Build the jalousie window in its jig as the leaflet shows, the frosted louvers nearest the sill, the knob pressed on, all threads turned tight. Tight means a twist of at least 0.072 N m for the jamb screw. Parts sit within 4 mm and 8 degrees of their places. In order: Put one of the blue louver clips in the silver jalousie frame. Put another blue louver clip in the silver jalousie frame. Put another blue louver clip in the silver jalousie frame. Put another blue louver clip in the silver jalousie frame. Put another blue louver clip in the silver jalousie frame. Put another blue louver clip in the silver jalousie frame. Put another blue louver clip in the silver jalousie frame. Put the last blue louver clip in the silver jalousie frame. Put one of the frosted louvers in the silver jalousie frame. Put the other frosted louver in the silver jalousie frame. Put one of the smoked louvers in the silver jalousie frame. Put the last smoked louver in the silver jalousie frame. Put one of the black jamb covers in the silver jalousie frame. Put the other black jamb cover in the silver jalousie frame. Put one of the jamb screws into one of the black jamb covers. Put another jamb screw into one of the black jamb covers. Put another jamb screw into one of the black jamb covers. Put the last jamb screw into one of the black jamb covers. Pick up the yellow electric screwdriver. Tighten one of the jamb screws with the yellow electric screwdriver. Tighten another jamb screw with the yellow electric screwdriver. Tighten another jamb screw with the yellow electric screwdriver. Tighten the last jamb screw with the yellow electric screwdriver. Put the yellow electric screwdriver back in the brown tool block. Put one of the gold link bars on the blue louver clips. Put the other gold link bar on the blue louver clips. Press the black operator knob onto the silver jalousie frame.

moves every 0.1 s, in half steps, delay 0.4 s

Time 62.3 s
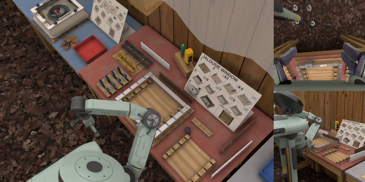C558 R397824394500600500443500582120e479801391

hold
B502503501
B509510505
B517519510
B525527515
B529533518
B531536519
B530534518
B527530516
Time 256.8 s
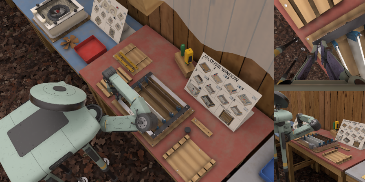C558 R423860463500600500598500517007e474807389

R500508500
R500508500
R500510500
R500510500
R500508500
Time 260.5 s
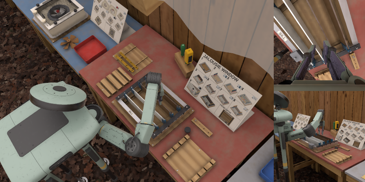C558 R492846438499600501598501518022e461813358

R603514463
R601516463
R600524465
R594540468
R583556472
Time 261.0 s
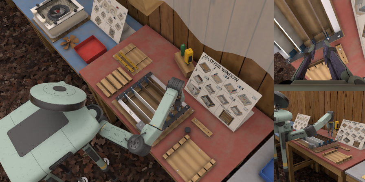C558 R517848429499600501598501518023e464814361

R561570478
R540574485
R521562494
R508544499
R502522500
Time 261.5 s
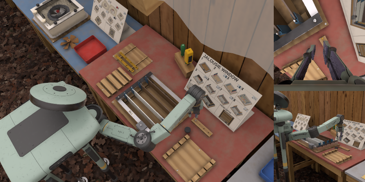C558 R540858421499600501598501517023e471820368

hold
hold
hold
R500510500
R500520500
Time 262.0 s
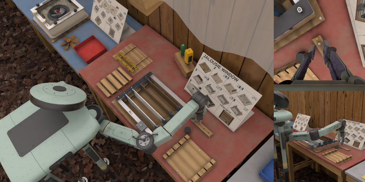C558 R545870419500600501598500518022e472827368

R500524500
R500518500
R500510500
hold
hold
R500498500498500500477
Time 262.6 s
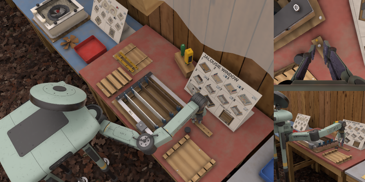C558 R544874419500600501598500518022e472829367

hold
hold
hold
hold
hold
hold
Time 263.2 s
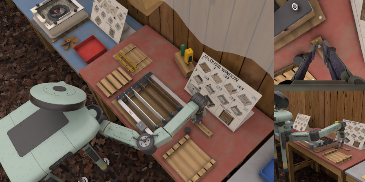C558 R544874419500600500598500518018e472829367

hold
hold
hold
R500476500
R498450502
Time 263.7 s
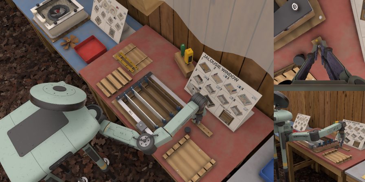C558 R544874419500600500598500518008e472829367

R492426511
R482416523
R466422542
R451438561
R441464572500500500500
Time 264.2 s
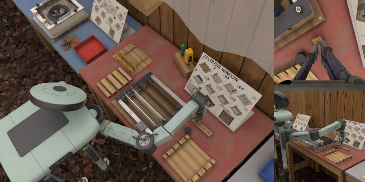C558 R544867420500600500598500518007e472824369

R436482581
R434494582
R434500582
R436502581
R436500581
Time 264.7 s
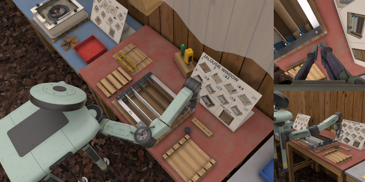C558 R534852432501600500598499518007e472817372

R436500581
R434500582
R433500584
R434500582
R434500582
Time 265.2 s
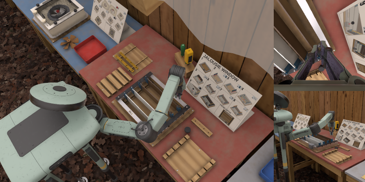C558 R517851454500600500598500518007e473814379

R436500579
R434500582
R435502584
R435506584
R436510579
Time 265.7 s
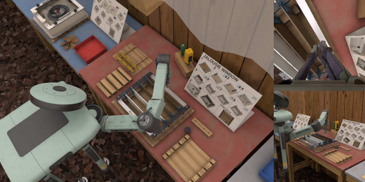C558 R497851478500600499598500518007e477810395

R444522568
R456532556
R473536535
R488532516
R496518503
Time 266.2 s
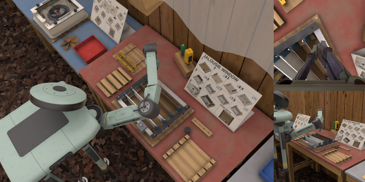C558 R479853500500600499598500518007e477808413

R498506500
hold
hold
hold
R502502500
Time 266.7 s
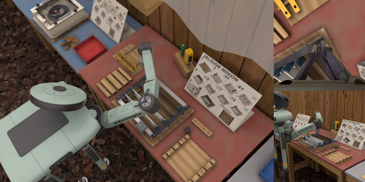C558 R474860507500600500598500518007e478811417

R502504500502500500500
R500506500
R500506498
R500508500
R500510500
R498510500
R500508500
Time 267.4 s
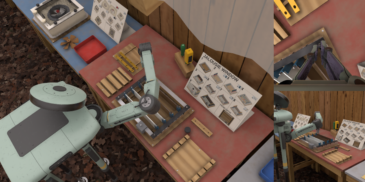C558 R474861507500600501598500518007e478811417

R500508500
R500508500
hold
R500502500
hold
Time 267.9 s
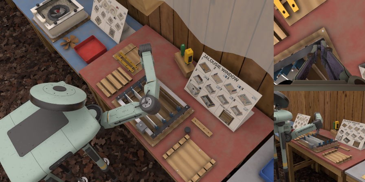C558 R474863507500600501598500518007e479812416

hold
R500500500500500500515
hold
hold
hold
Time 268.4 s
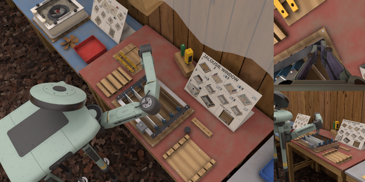C558 R474864507500600501598500518007e479813416

hold
hold
hold
hold
R500478500
